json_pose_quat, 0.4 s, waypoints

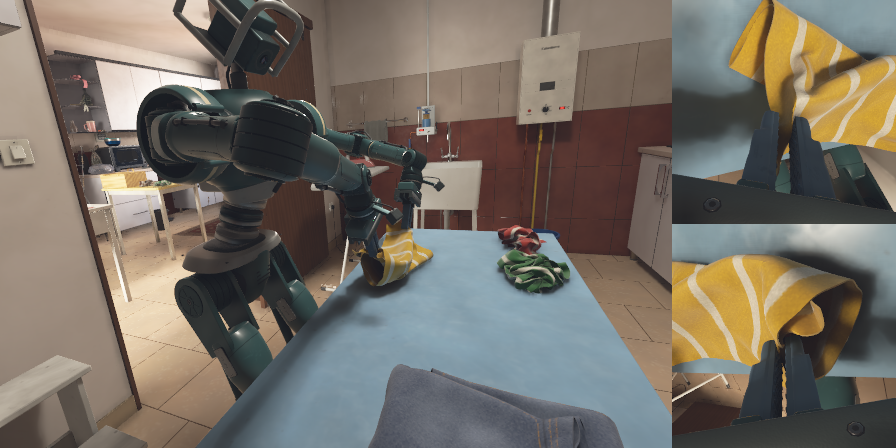R 333 36 898, 3 45 -89, -9 -89 -45, 5. L 360 270 895, -4 -46 -89, -7 -88 47, 10. Base. Camera 573 -694 1172, -40 88 -25, 91 40 -8
{"right": {"position": [0.333, 0.036, 0.898], "rotation": [0.233, -0.971, 0.047, -0.004], "gripper": 0.005}, "left": {"position": [0.360, 0.270, 0.895], "rotation": [0.239, 0.970, -0.038, -0.012], "gripper": 0.010}, "base": [0.000, 0.000, 0.000]}

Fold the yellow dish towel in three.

{"right": {"position": [0.338, 0.036, 0.897], "rotation": [0.240, -0.971, 0.003, 0.006], "gripper": 0.000}, "left": {"position": [0.342, 0.275, 0.895], "rotation": [0.246, 0.969, 0.002, -0.004], "gripper": 0.006}}
